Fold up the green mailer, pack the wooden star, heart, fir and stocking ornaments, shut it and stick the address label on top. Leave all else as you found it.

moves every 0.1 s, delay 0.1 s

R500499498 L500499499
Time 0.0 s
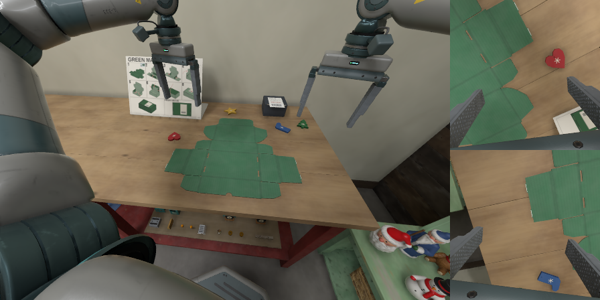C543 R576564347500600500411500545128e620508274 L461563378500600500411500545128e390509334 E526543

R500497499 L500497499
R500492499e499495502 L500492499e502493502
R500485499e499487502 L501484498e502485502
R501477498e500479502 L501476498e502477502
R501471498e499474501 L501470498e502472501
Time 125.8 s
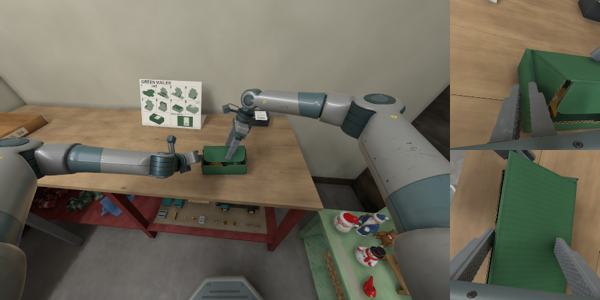C543 R504626376466594498500502600092e597551331 L469633374526564572592461501013e371569310 E500543

R500511496515500500500
R500508496510499500500
hold
hold
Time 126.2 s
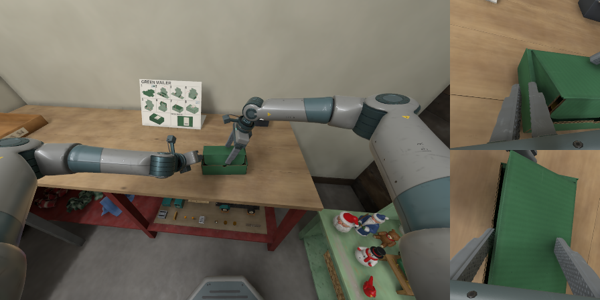C543 R504629375466593511500489599093e600551329 L469633374526564572592461501013e371569310 E500543

R501501499500500500500
hold
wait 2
R501500496493500500500
R501496490488500500500
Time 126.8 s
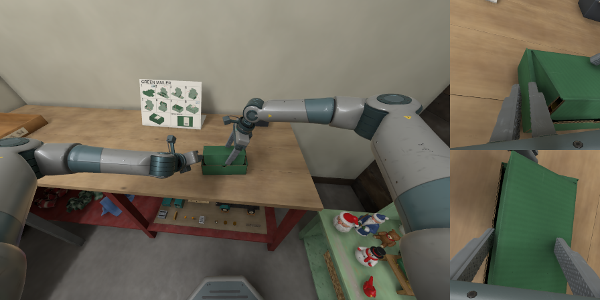C543 R504629375466593511500488599093e601551329 L469633373526564572592461501013e371569310 E500543

R501484478488500500500
R501477467
R500488468496499500500
R500508478
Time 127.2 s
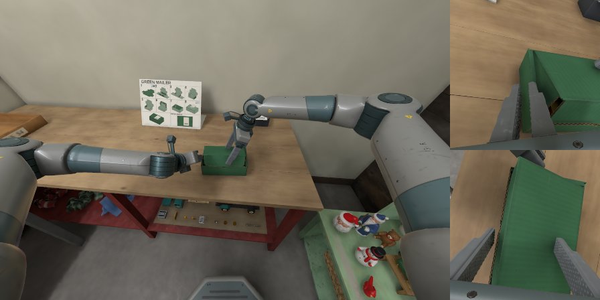C543 R504625369465594502500498600092e601549328 L469633373527564572592461500013e371569310 E500543

R501528489
R500536495 L500508499
R500529498 L500502502
R500513499 L499493505
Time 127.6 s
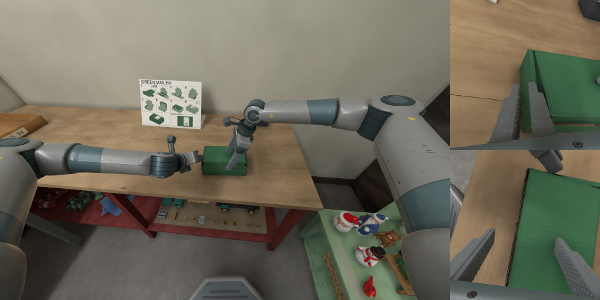C543 R504630364465594501499499600092e603552328 L469633374526564572592461501013e371569310 E500543

R501486499 L495479506e498478502
R501468499 L492466505499500501500e493472498
R501464499 L492468501e491474496
R500474497499500500500 L495479497
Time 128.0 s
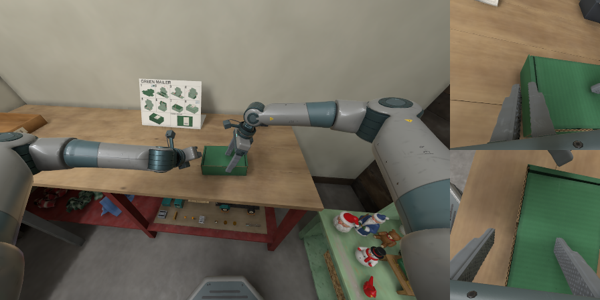C543 R504627363465594500499499600092e603549327 L468626374526565571593462501012e369562309 E500543

R500489498
hold
hold
hold
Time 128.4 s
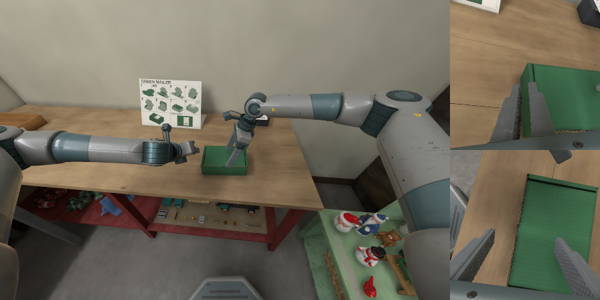C543 R504623364465594500499500600092e603548327 L467623374526566571593462501012e369560309 E500543

hold
hold
R501499498
hold
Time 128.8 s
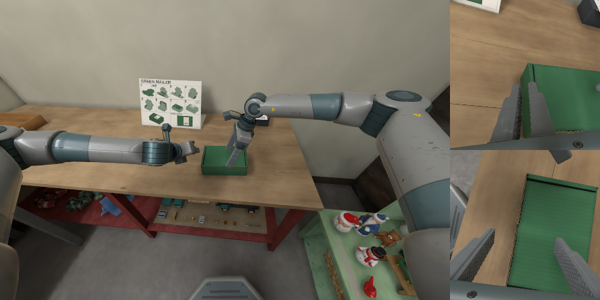C543 R504623363465594500499500600092e603548327 L467623374526566571593462501012e369560309 E500543

hold
R500499498
hold
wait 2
B503500499
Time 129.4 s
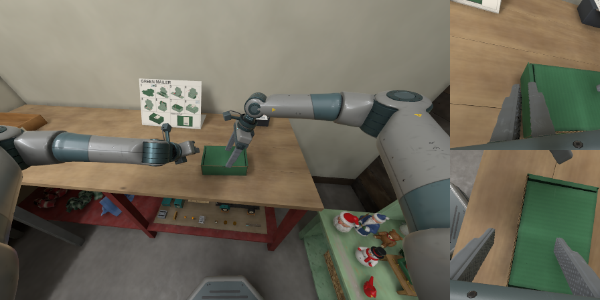C543 R504623363465594500499500600092e603548327 L467623374526566571593462501012e369560309 E500543

B512499496
B524497491
B535496487
B541495484
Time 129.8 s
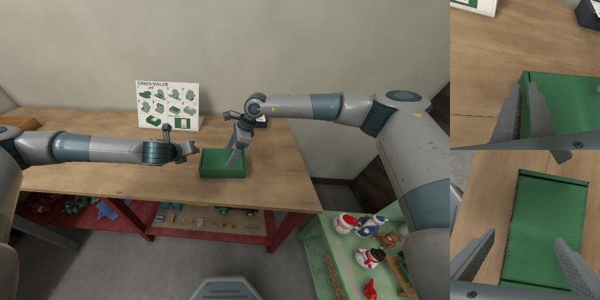C543 R504623364466594500499500600092e603548328 L467622375526565571593462501012e368560308 E500543

B544495483
B542495484
B535496487
L500497497 B525498491
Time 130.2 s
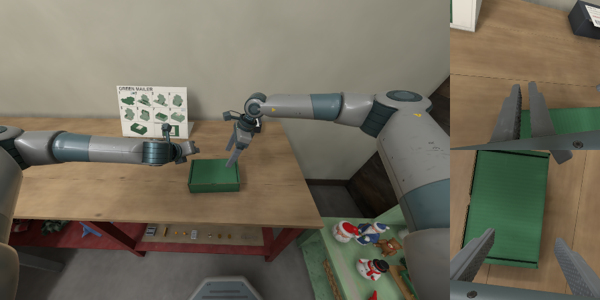C543 R504623363465594499499500600092e603548326 L467623374526566571593462501012e368560308 E500543

B512499495
hold
hold
hold
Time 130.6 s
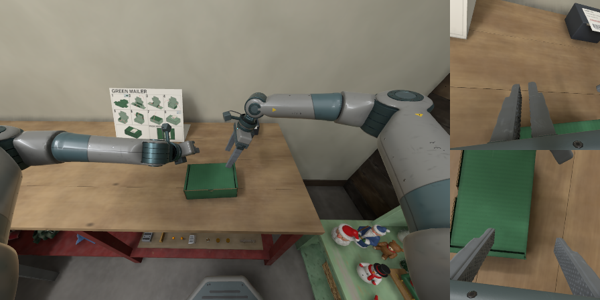C543 R504623362465594500499500600092e604548327 L467623374526566571593462501012e368560309 E500543

hold
hold
hold
hold
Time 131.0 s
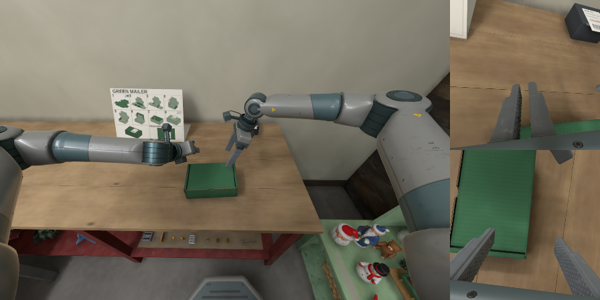C543 R504623363465594499499500600092e603548327 L467623374526566571593462501012e369560309 E500543

R516500519510498504460
R531501540520495508460
R544503557528494511460
R548502562531493512467
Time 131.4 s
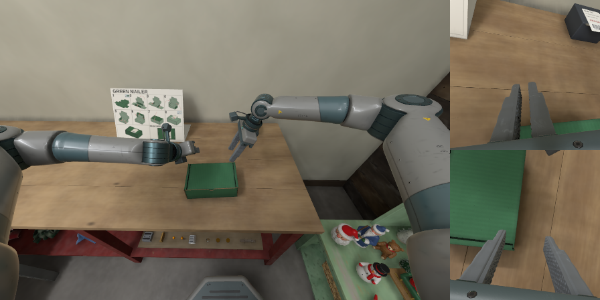C543 R511624373459590513496483599050e613551323 L467623375526566571593462501012e369560309 E500543

R549500563532493513500e548527469
R549499563533493513500
R549499562533493513500
R548499561532493512500
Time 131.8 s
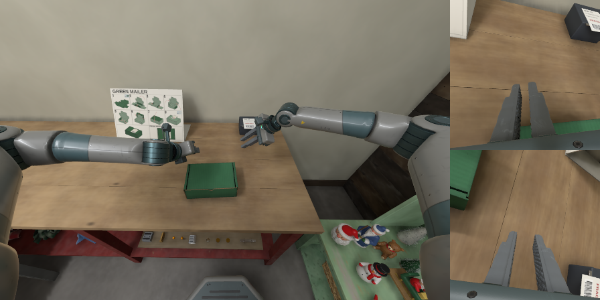C543 R524624392447577536493453588026e624558315 L467623375526566571593462501012e368560309 E500543

R544498556530494511500
R539498549527495510500
R535497544524496509500
R534497542523496509500
